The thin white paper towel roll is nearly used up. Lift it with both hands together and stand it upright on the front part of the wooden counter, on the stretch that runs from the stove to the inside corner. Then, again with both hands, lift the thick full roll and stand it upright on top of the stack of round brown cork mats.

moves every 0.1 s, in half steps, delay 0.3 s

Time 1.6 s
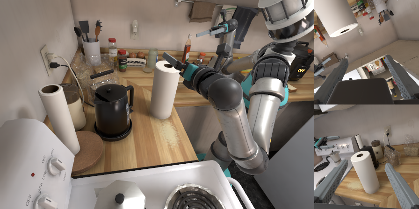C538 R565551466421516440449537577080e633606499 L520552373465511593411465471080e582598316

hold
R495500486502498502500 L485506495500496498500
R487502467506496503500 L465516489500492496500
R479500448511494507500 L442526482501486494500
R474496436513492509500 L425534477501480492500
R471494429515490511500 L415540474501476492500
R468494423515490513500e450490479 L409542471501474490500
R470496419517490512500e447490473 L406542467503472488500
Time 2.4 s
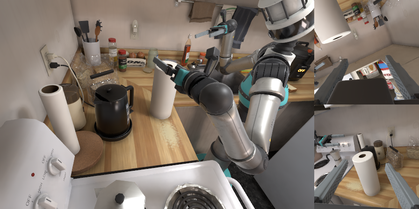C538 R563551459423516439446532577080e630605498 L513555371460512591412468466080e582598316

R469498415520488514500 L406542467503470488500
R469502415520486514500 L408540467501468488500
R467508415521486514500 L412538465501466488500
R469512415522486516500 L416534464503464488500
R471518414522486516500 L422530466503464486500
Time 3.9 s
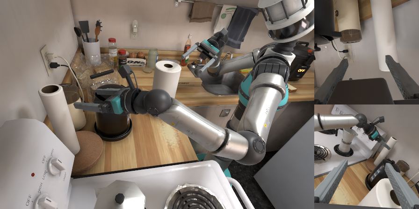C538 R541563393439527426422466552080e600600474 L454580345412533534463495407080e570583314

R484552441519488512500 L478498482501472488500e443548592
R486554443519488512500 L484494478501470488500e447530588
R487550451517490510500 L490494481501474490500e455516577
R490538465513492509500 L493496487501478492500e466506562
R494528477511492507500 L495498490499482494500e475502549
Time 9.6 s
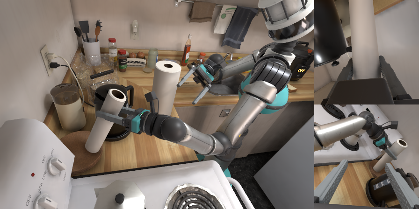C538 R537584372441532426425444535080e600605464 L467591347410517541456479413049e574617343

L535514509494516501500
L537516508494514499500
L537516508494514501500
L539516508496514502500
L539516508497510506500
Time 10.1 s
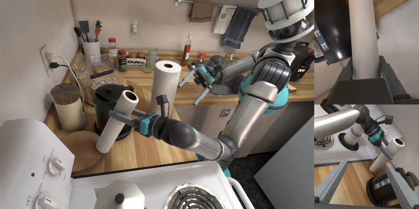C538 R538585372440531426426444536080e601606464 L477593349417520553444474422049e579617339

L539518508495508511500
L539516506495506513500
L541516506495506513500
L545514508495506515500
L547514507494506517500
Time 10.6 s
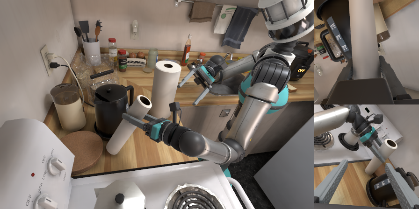C538 R538585372440531426426444536080e601606464 L486597351422519560437469429049e586620340

L555516509494506519500
L563520510494506521500
L559518510494504519500
L547514507495504513500
L527508505
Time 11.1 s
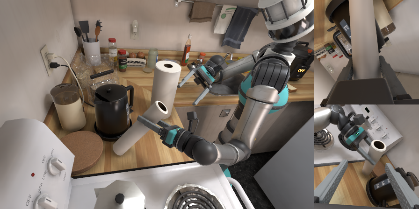C538 R538585372440531426426444536080e601606464 L500602353424510564439455435049e598626346

hold
hold
L500502500
hold
Re494484519
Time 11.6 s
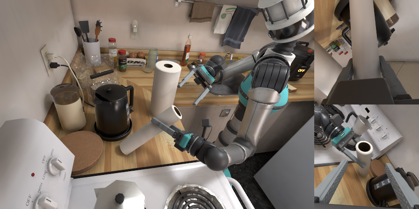C538 R538585372440531426426444536080e601606464 L511604355425504566443446438049e607628352

Re482462538
Re479450546 L498500500500500498506
Re478446542
R500498498e480444538 L500502500
Re481444534
Re483442530
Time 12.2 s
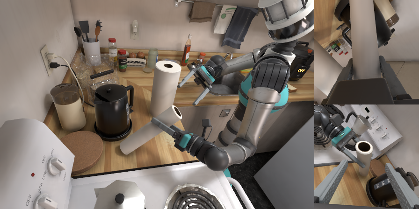C538 R538585372440531426426444536080e598599470 L511604355425505566443446438048e607628352

R491506489e485462508
R481512470500500502500e484488478
R473518452
R470524443500502502500
R466524441502502504500
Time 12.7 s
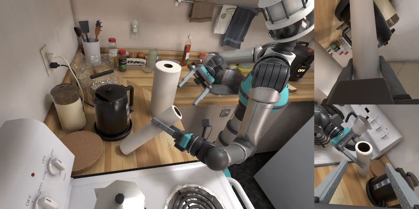C538 R537585371440531426426444537080e593585477 L511605355425505566443446438048e607628352

R460524442
R459522448
R461520454
R468516463
R475512472
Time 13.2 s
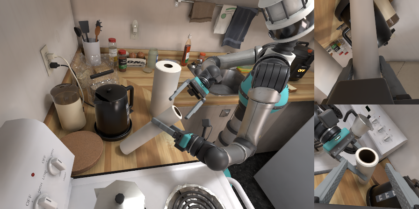C538 R529591356439531427428441536080e589587462 L511605355425505566443446438048e607628352

R484506483
hold
hold
hold
R500502500500500500496
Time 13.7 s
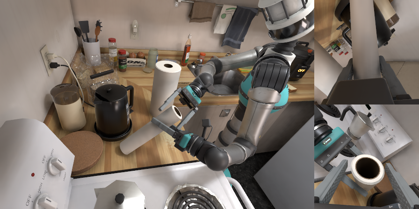C538 R521595346439530427428441536080e587586451 L511605355425505566443446438048e607628352

hold
R498500500500500500496
R498500500500500500496
R500500500500500500496
R500500500500500500496
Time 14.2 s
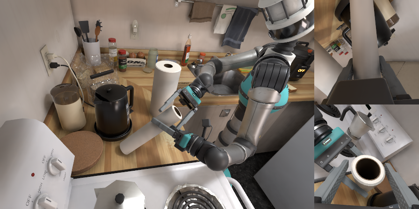C538 R521595346439530427428441536074e587586450 L511605355425505566443446438048e607628352

R500500500500500500496
R500500500500500500496
R500500500500500500496
R500500500500500500496
R500500500500500500496
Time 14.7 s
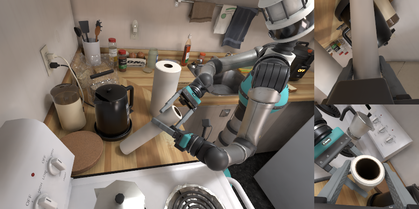C538 R521595346439530427428441536064e587586450 L511605355425505566443446438048e607628352

R500500500500500500496
R498500500500500500496
R500500500500500500496
hold
R500500500500500500496
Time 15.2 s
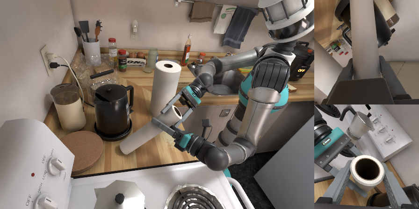C538 R521595346439530427428441536056e587586451 L511605355425505566443446438048e607628352

hold
R500500500500500500496
hold
R500500500500500500506
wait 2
R500500500500500500506 L500498500
R500486500e494486503 L500484500
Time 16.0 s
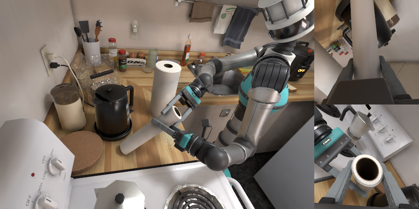C538 R521595346439530427428441536051e587586451 L511605355425505566442446438048e607628352

R500464500e490474505 L500464502
R499442506498502498500e489468507 L499442508500502500500
R495424513496504496500e487460507 L497426514498504498500
R490420523493506493500e487454513 L496424524495506492500
R487426533493508487500e490456517 L496434537495508486500
R487444533494510482500 L498452538494510484500
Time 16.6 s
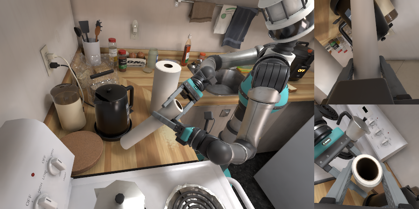C538 R520588347438531427428442537050e585581452 L511597356425506566442447439049e605627349

R489462527494508482500 L499472532496510484500
R491480515497506488500 L500488520497506488500
L501496510
hold
hold
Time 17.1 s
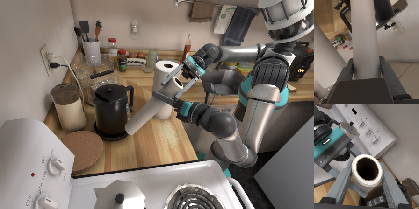C538 R517571355438536430423454545050e582570455 L509581364432519571430453446049e595620335

R497494508497504492500 L503500514499502494500
R494488521496508482500 L507496525498506484500
R491486531496512476500 L508494535496510476500
R490486537495514472500e497464510 L510496541497514474500
R488488539497516470500e500452516 L510496543497516470500
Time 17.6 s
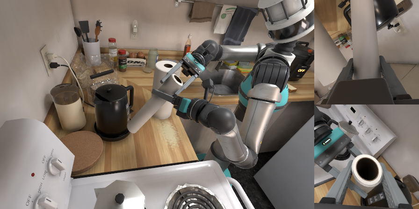C538 R517570357438539432422458547051e582569456 L510581366435523572427457447049e593618333

R484488544497518468500 L509496545497518468500
R481492546497520468500 L505498546497518468500
R475494547499520468500 L499500546497520468500
R465494548499524470500e501456492 L491498549497522470500
R455498551499526474500e501452488 L481502550499524474500
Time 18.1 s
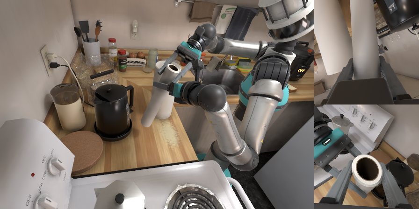C538 R514566368443554438421482558051e582559459 L512579377454540580411479460049e584608324

R444510548500526482500 L466514546498526484500
R438526540499526492500 L455530537499524492500
R448544527500520498500 L462548524500516498500
R467552515502512500500 L475556513500508500500
R483548508 L490552505
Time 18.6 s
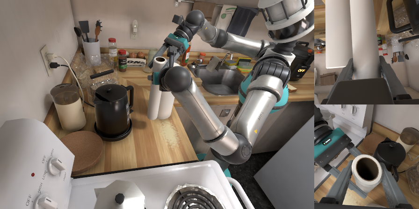C538 R503568381445567450433501574051e582551456 L506580390484548586402500481049e568593320

R492540505500504502500 L498544502
R494524505 L500528502
hold
hold
hold
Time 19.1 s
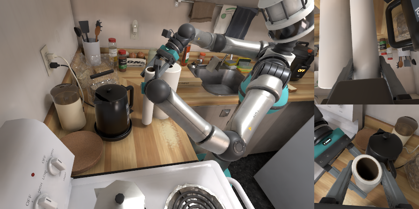C538 R498580384443567454438501579050e581556455 L501592392490548587401501488049e565593323

R498508502 L500510500500498502507
R500518502502504502500 L500518500
R500522502 L498522500
R498522502 L498522500500498502500
R498520502 L498518500
R500514502 L500514500
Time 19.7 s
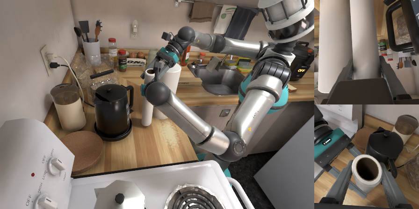C538 R498582384442567454439501579050e581558456 L501594393490548587401501488049e566594323

R500508502 L500508500
L498506500500498500507
hold
L498506498
hold
